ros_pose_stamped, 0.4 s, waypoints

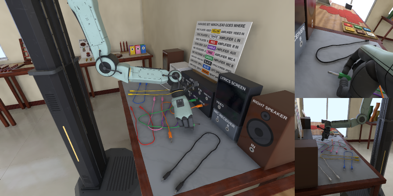R 539 -136 812, 29 -4 -96, -12 -99 0, 1, tips 22 41 127, 26 67 130, 8 54 76, -14 50 68. Base. Camera 366 -714 1310, -5 87 -49, 100 3 -6
pose: {position: {x: 0.5391, y: -0.1362, z: 0.8119}, orientation: {x: 0.987, y: -0.059, z: 0.148, w: 0.011}}
gripper: {position: 0.0006}
thumb: {thumb_x: 0.0221, thumb_y: 0.0409, thumb_z: 0.1275}
index: {index_x: 0.0259, index_y: 0.0674, index_z: 0.1297}
middle: {middle_x: 0.0081, middle_y: 0.0538, middle_z: 0.0762}
ring: {ring_x: -0.0136, ring_y: 0.0504, ring_z: 0.0681}
base: {forward: 0.0000, left: 0.0000, turn_left: 0.000}

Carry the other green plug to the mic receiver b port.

pose: {position: {x: 0.5733, y: -0.1764, z: 0.8532}, orientation: {x: 0.988, y: 0.032, z: 0.148, w: -0.003}}
gripper: {position: 0.0000}
thumb: {thumb_x: 0.0241, thumb_y: 0.0489, thumb_z: 0.1245}
index: {index_x: 0.0259, index_y: 0.0605, index_z: 0.1268}
middle: {middle_x: 0.0081, middle_y: 0.0542, middle_z: 0.0749}
ring: {ring_x: -0.0136, ring_y: 0.0526, ring_z: 0.0667}
base: {forward: 0.0003, left: 0.0000, turn_left: 0.001}
